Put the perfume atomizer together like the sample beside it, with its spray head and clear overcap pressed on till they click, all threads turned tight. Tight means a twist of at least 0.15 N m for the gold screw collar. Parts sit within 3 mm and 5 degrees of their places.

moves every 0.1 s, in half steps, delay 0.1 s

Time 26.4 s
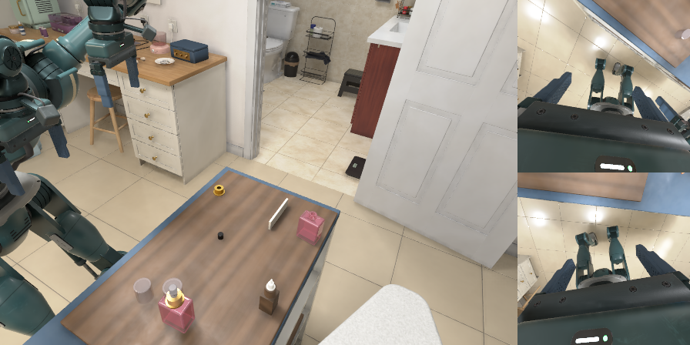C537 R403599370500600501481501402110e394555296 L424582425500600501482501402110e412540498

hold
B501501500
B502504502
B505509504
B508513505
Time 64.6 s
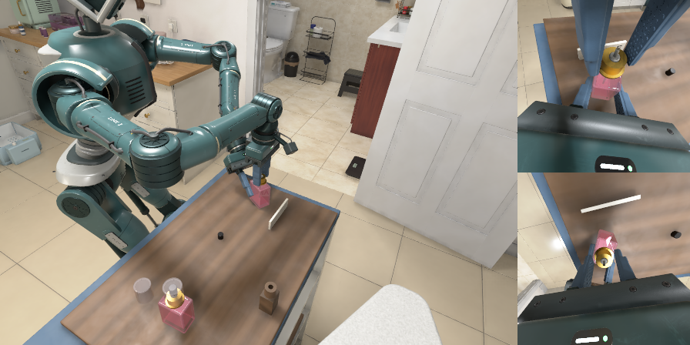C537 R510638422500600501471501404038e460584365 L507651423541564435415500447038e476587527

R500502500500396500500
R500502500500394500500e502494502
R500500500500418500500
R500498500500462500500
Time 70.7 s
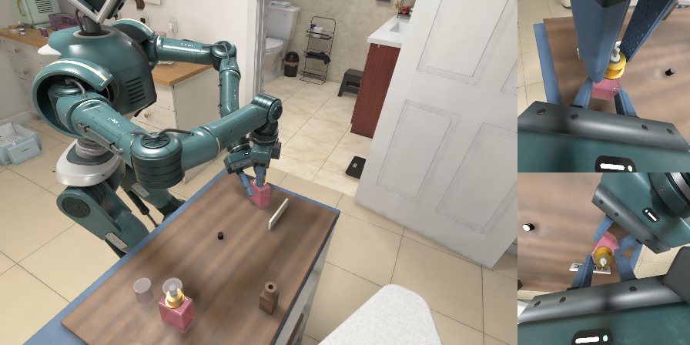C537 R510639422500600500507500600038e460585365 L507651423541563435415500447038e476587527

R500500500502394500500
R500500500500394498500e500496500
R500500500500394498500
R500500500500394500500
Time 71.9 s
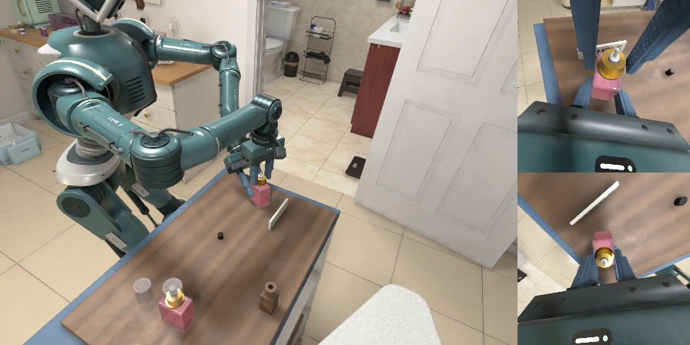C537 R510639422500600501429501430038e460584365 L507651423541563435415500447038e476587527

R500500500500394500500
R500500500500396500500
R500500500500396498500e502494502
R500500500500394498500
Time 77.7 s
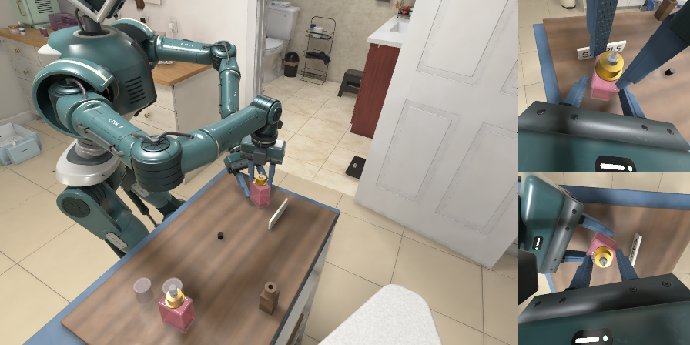C537 R510640422500600500597500478042e460586365 L507651423541563434415500447057e476587527

R500464498500498500494 L488482521
R493440491500496500500 L479468534
R484434479500494500500e495486492 L473458544e498462546
R469472458500492500500e465486463 L468450551e494454555
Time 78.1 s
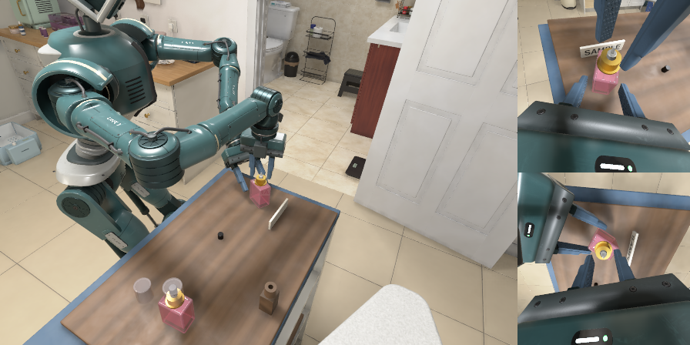C537 R510632421500600501598500479036e460583364 L505647427541563434415500447057e476584532

R453518436500494500500 L466446555
R448544428500496500500 L468448551
R450554430500494500500 L471458544
R450556432500494500500 L479470534
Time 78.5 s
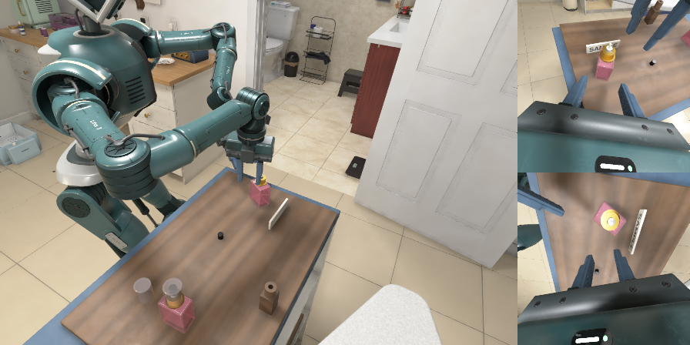C537 R501633409501600501599500483036e449583354 L497635439541563434415500447057e474575545

R450556432498496500500 L486480521
R453552436498496500500 L493490509
R457546443500496502500
R470534456
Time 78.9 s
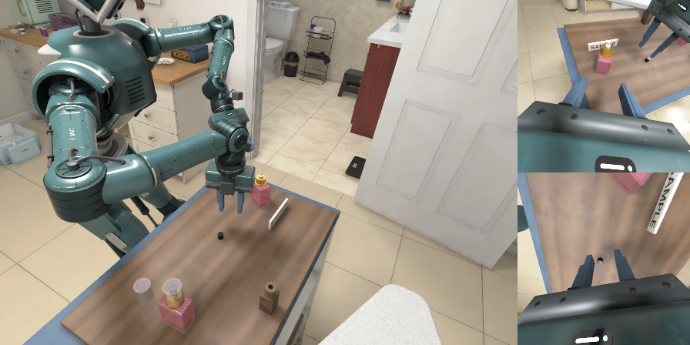C537 R490645394501600500599499487036e432586344 L494630444541563434415500447057e472571551

R482522473500498500500
R491512487
hold
hold
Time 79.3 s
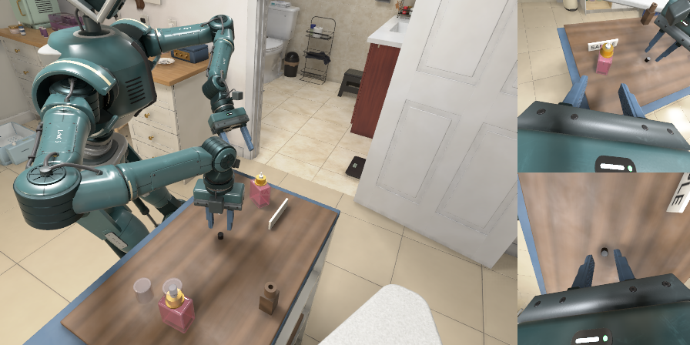C537 R485651387500600500599500489036e425587342 L494630444541563434415500447057e472571551

hold
R502514498
R502528496
R502534498
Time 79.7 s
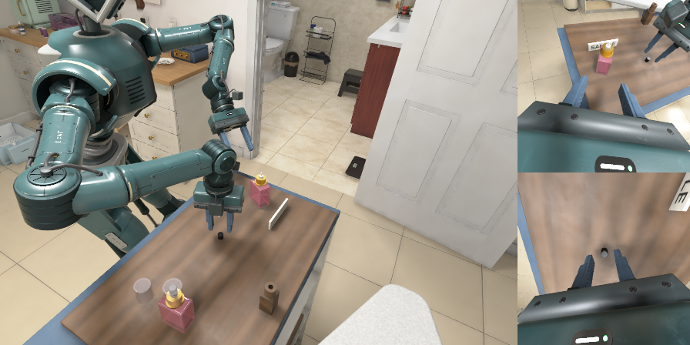C537 R485654387500600500599500489036e425587342 L494630444541563434415500447057e472571551

R502534498
R500526500
R500518500
hold
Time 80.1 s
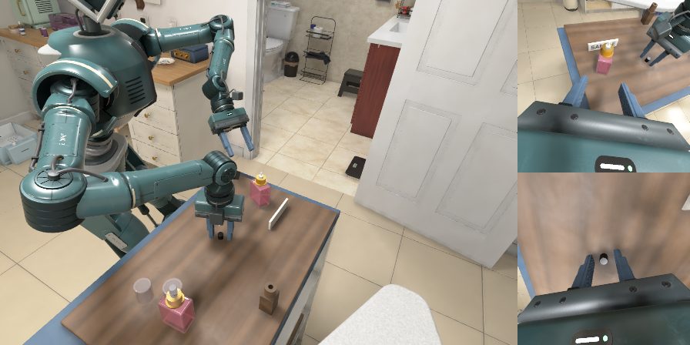C537 R485659387500600500599500489036e426589342 L494630444541563434415500447057e472571551

R500504500
hold
hold
R500504500500500500464
hold
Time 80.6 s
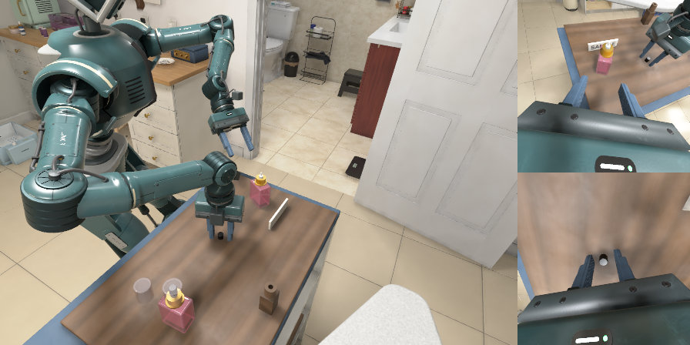C537 R485659387500600500599500489035e426589342 L494630444541563434415500447057e472571551

hold
hold
hold
hold
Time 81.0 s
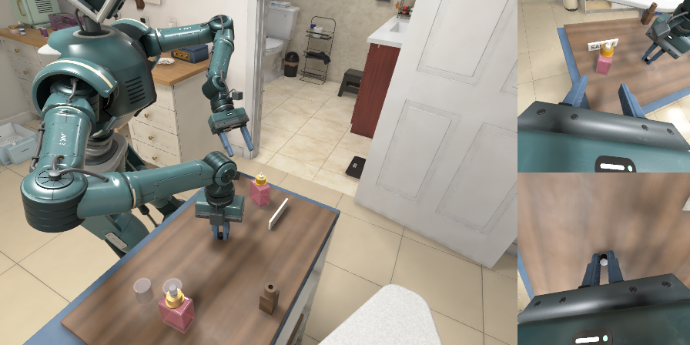C537 R485659387500600500599500489014e426589342 L494630444541563434415500447057e472571551

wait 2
R500488500
R502466502500498500500
R509440511500496500500
R516426527500496500500
R532430546500496500500e550484518
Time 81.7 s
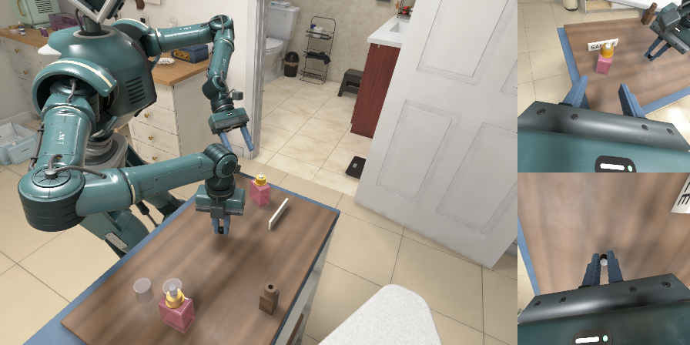C537 R486652388500600500600500490014e426588342 L494630444541563434415500447057e472571551

R545442561500496500500
R550452570500496500500
R550456574500496500500
R552458574500496500500
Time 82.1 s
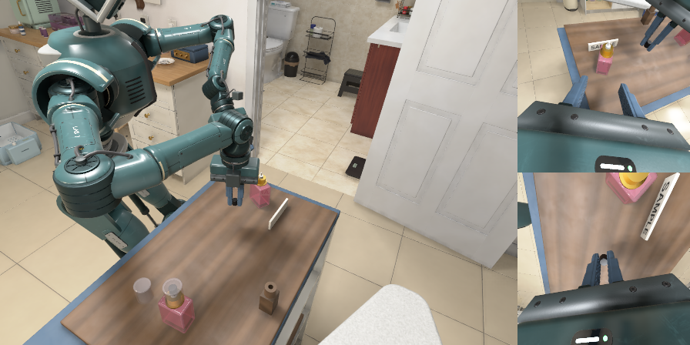C537 R495638400500600500600500493014e440585348 L494630444541563434415500447057e472571551

R552458574500496500500
R550464570500496500500
R545474565502496500500
R527498540502496500500
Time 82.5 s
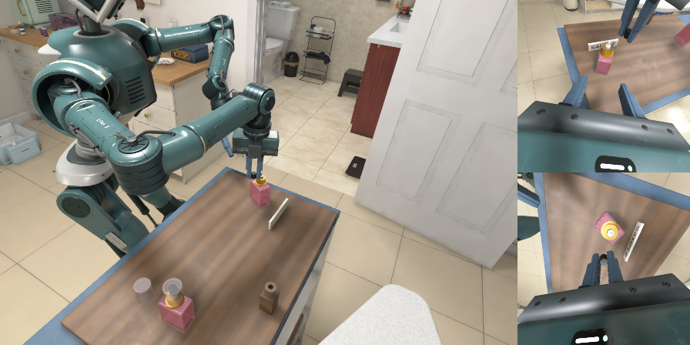C537 R506629416500600500600500497014e456582360 L494631444541563434415500447057e472571551

R511518517
R502518504
hold
hold
